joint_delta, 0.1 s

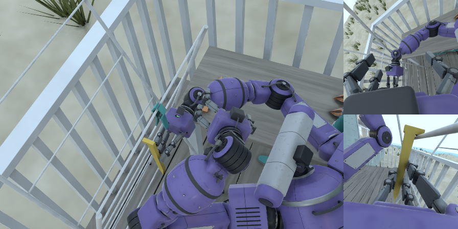R joints 135 23 -58 83 -25 46 -58, 427 389 968, -65 76 -1, 76 64 -7, 19. L joints 75 129 56 114 124 -93 21, 392 167 1151, 81 -28 -51, -52 -74 -42, 128. Torso joints 79. Camera -161 396 2054, 55 -7 -83, -33 -93 -14

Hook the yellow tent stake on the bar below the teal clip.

R499499500499499500498515
